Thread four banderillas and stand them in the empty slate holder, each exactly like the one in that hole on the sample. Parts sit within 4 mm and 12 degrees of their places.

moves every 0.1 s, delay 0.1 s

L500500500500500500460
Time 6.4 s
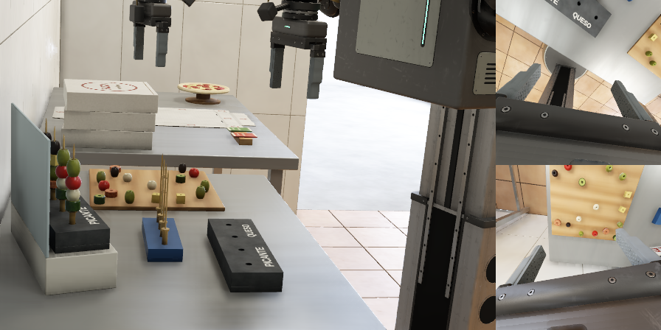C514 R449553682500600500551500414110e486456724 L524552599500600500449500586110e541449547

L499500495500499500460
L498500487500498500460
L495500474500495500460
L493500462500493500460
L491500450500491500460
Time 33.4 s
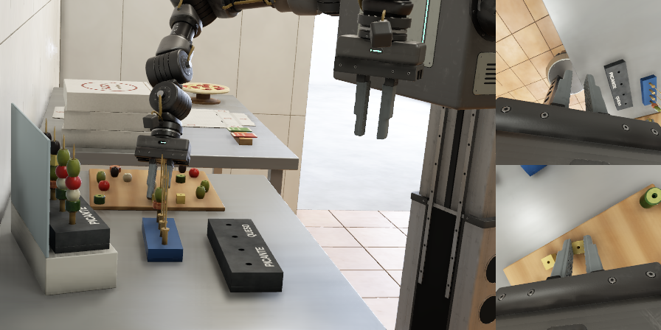C514 R461620641495587451401500510018e471520724 L546552510500600500409500542020e596460482

R500500500500500500497
R500500501500500500497
R500500500500500500497
R500500500
R500500500500500500497
hold
R500496500
R500489500
R500479498
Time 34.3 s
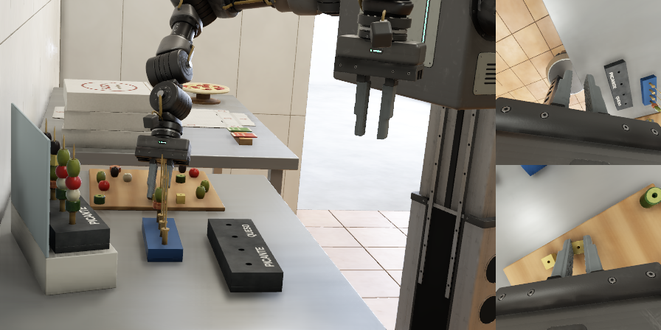C514 R461619641495587451401500510017e471520724 L546552510500600500409500542020e596460482

R500468496
R500460490500502500500e499480503
R501454482500505500500e495478496
R501452474500507500500e490477488
R502451470500508500500
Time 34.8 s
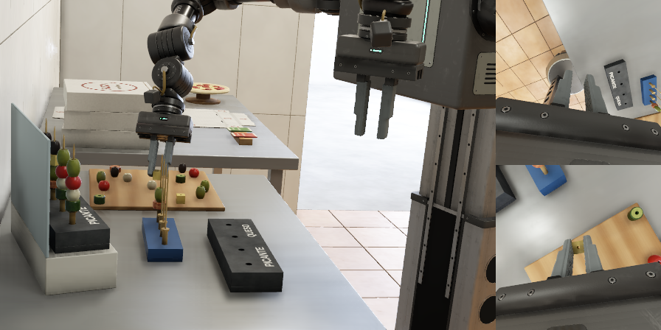C514 R461604638493587450401500513017e471513726 L546552510500600500409500542020e596460482

R502453467500508500500
R502456465500509500500
R502464461500509500500
R502475460500508500500
R502486463500506500500
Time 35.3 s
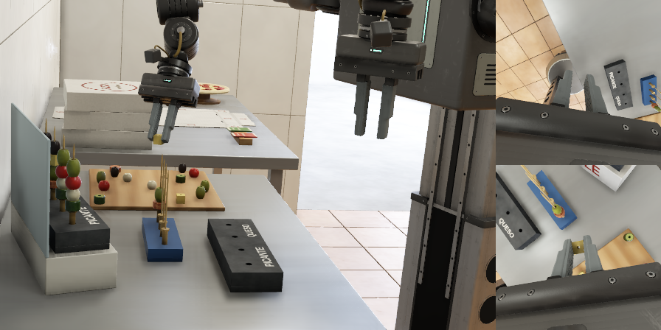C514 R462583622486586452404500527017e464502714 L546552510500600500409500542020e596460482

R502495472500505500500e489489465
R501498482e493493475
hold
hold
R500500501
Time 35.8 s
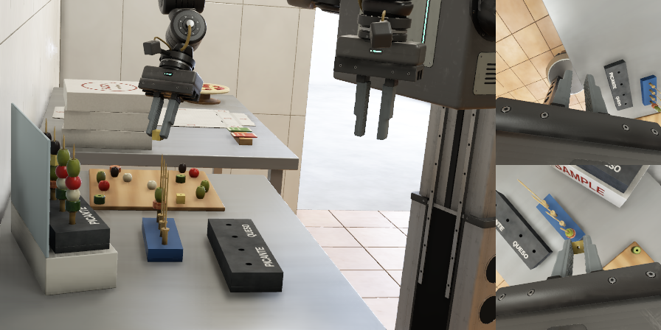C514 R463579610483587453406500534017e459498699 L546553510500600500409500542020e596460482

hold
R500500499
R502500493
R505500486
R507501477
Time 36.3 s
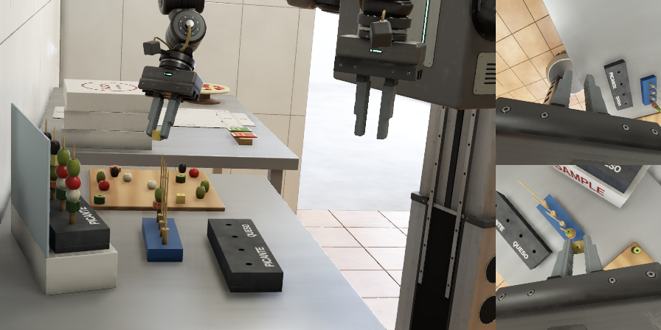C514 R463579609483586453406500534017e459498698 L546552510500600500409500542020e596460482

R509501472
R508504475
R505507483
R502511492
R501513498
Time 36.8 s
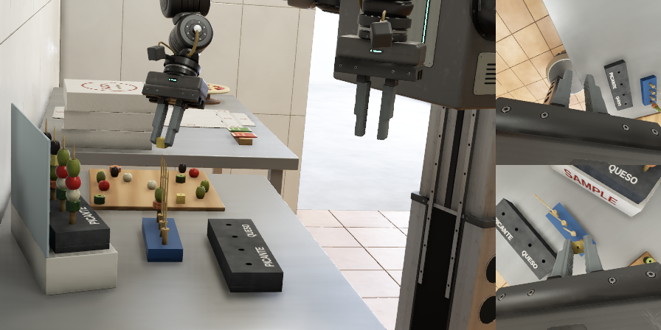C514 R466581598483587453406500534017e456498685 L546553509500600500409500542020e596460482

R500518501
R500523501
R500530500
R500533500e500521498
R500530500e500519498
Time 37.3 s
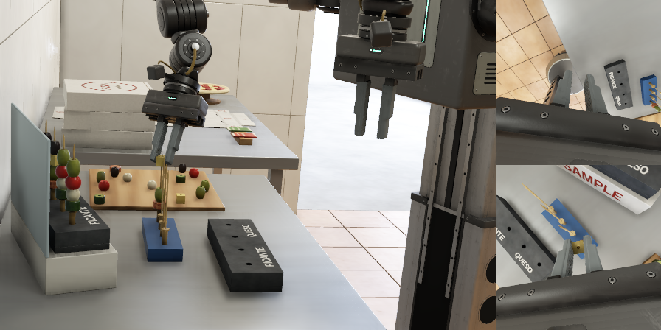C514 R466590598483586453406500534017e456506684 L546552510500600500409500542020e596460482

R500522501
R501511500
hold
hold
hold
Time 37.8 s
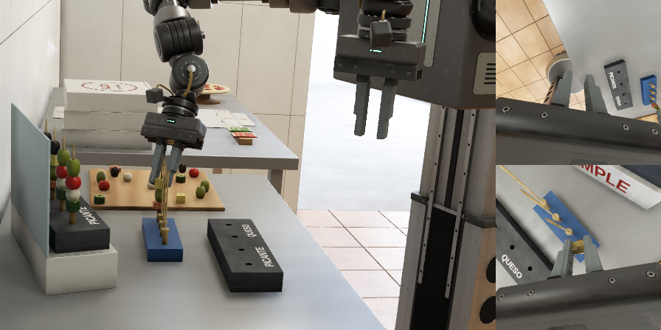C514 R466599598483586453406500534017e456512684 L546552510500600500409500542020e596460482

hold
hold
R500500501500500500511
hold
hold
hold
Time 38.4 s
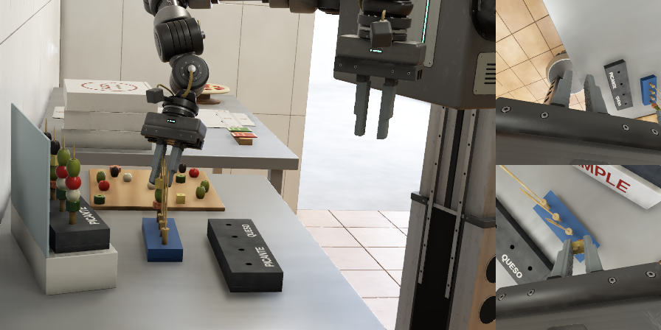C514 R466599598483586453406500533017e456512684 L546552510500600500409500542020e596460482

hold
hold
hold
hold
R501498503
R503494508
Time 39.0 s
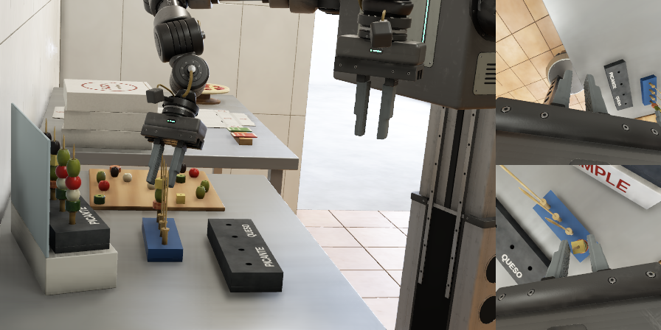C514 R466599598483586453406500533028e456512684 L546552510500600500409500542020e596460482

R505489517
R506485527
R501487536500500500503
R493494543
R484501548
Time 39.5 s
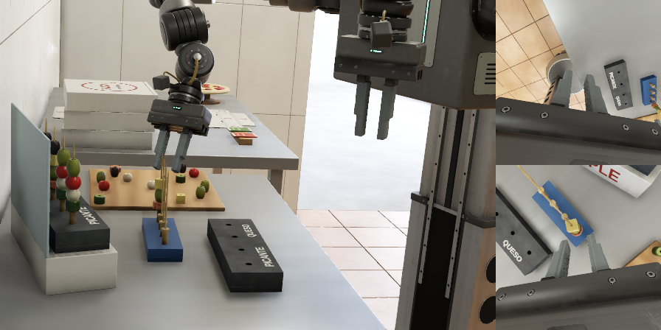C514 R468594609483586453406500534028e457509694 L546552510500600500409500542020e596460482

R478505550
R476508552e524500556
R476508552
R475508551
R475508551
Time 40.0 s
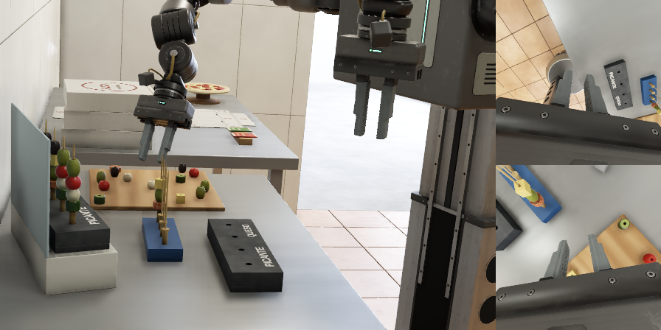C514 R457597634483586453406500533031e467509721 L545552510500600500409500542020e596460482

R475508551
R475509553
R474508552
R475508552
R475509552
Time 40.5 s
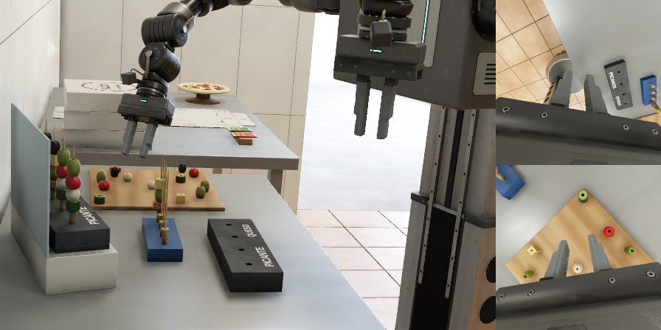C514 R445601658483586452406500533031e480510739 L546552510500600500409500542020e596460482

R476510552
R477512548
R479514543
R483515534e501500501
R488513525e497500498
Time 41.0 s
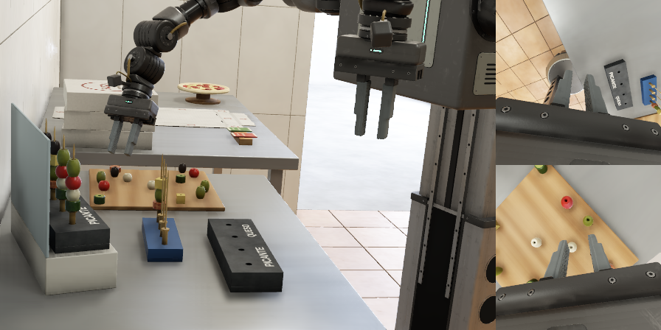C514 R434606681483586452406500533031e487511746 L546552510500600500409500542020e596460482

R493509514
hold
hold
hold
hold
hold
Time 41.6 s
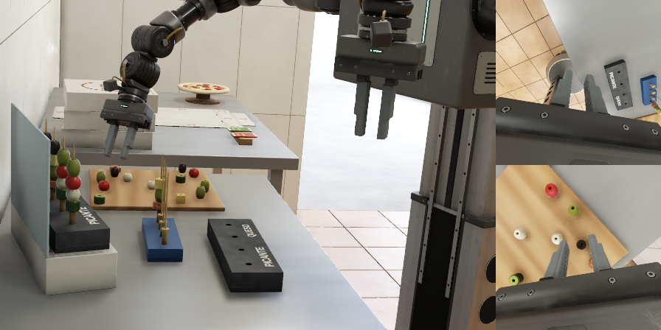C514 R432610686483586453406500533031e487511745 L546552510500600500409500542020e596459482

R499505499
R498511498
R499517498
R500520499501500500497
R500520500
R500517501
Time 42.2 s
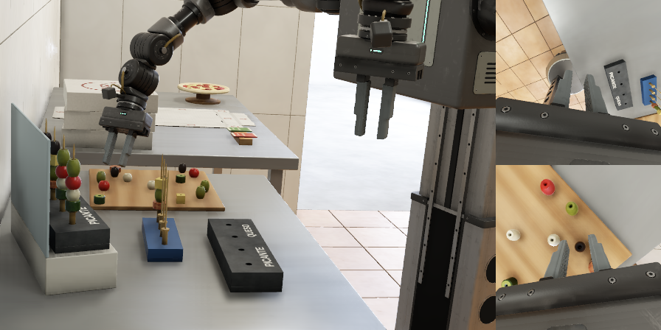C514 R431615686483587453406500533031e484513742 L546552510500600500409500542020e596459482

R501510500500500500497
hold
hold
R500500500500500500497
R500500500
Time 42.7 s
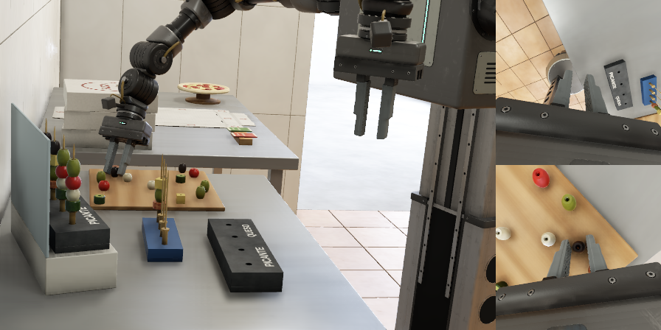C514 R431620686483587453406500533025e483514741 L546552510500600500409500542020e596459482

R500500500500500500497
hold
R500499500500500500497
hold
R500500500500500500497
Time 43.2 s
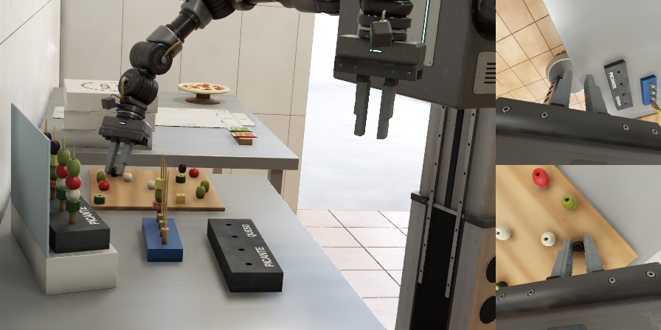C514 R431620686483587453406500534018e483514741 L546552510500600500409500542020e596459482

R500500500500500500497
R500500500500500500497
R500500500500500500497
R501500500500500500497
R501500500500500500497
R500495500
R500488500500500500497
R501477497
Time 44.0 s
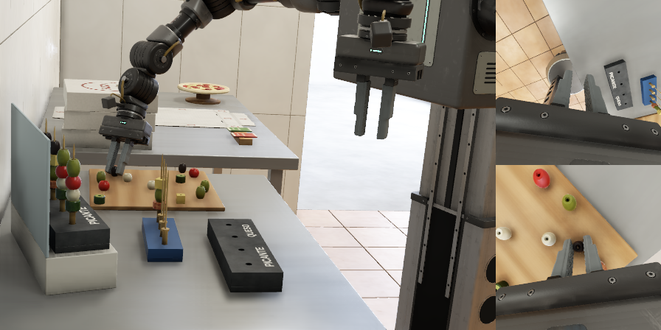C514 R431619686483587453406500534017e483514741 L546552510500600500409500542020e596459482

R504468491
R508465479
R514468465
R518473454
R521475448
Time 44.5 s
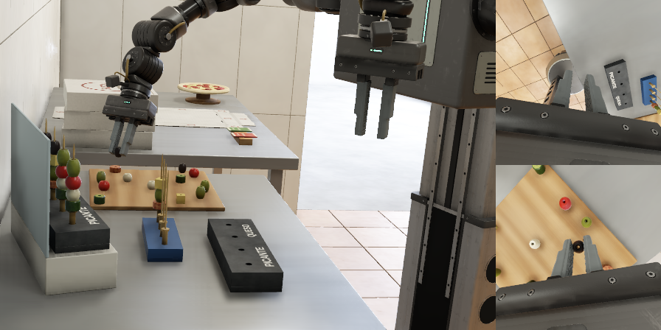C514 R435605677483587453406500534017e486510745 L546552510500600500409500542020e596459482

R521475448e485492487
R521474446e482491482
R521474448
R522475448
R522475447
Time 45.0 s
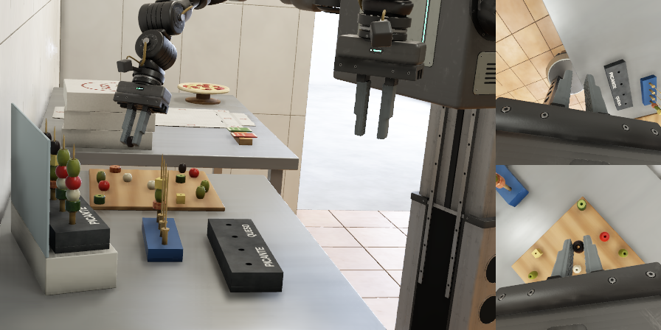C514 R445593652483587453406500534017e479507738 L546552510500600500409500542020e596459482

R522475447
R522477446
R522479446e472484451
R521483447
R520488450
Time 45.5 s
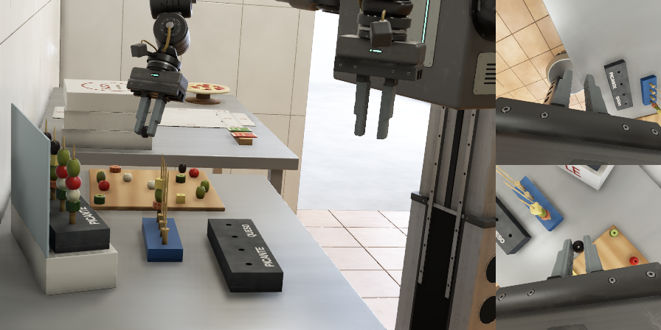C514 R456582626483587453406500534017e467502720 L546552510500600500409500542020e596460482

R518493457
R514498468
R508500481
R504500492
hold
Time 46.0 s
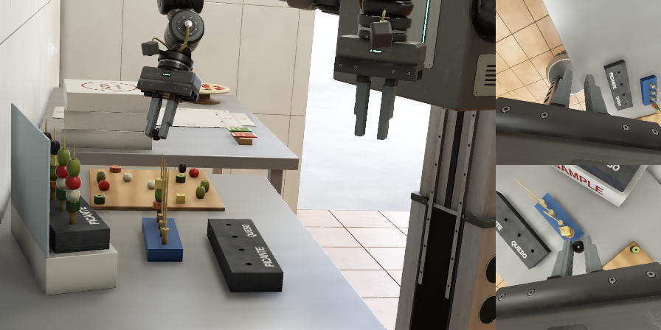C514 R462579610483587454406500534017e459499700 L546552510500600500409500542020e596460482

hold
hold
R502500493
R505500484
R508500474
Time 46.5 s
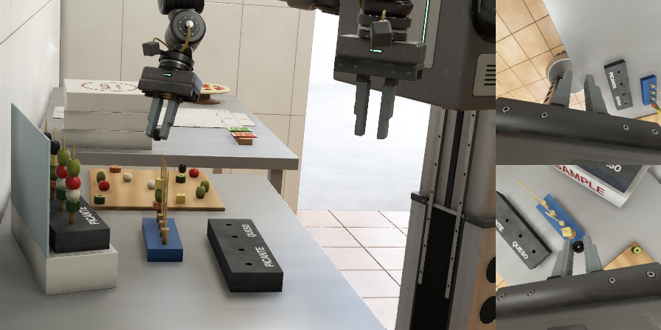C514 R463579609483587453406500534017e458499698 L546552510500600500409500542020e596460482

R509501471
R508504476
R505509486
R502513495e498506490
R501516499
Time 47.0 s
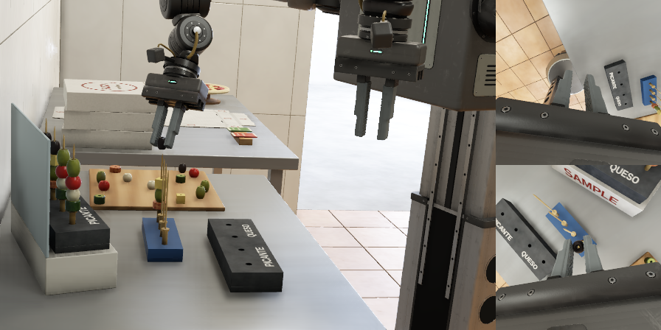C514 R466582598483587454406500534017e456500685 L546553509500600500409500542020e596460482

R500521501
R500527501
R500527500
R500522500
R501513500
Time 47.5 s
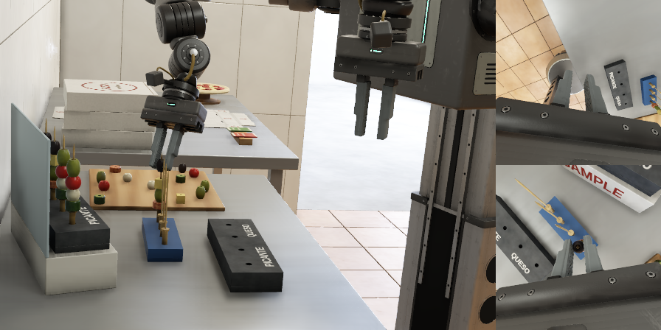C514 R466593598483587453406500534017e456507684 L546552510500600500409500542020e596460482

hold
R500500500
hold
hold
R500500500500501500513
hold
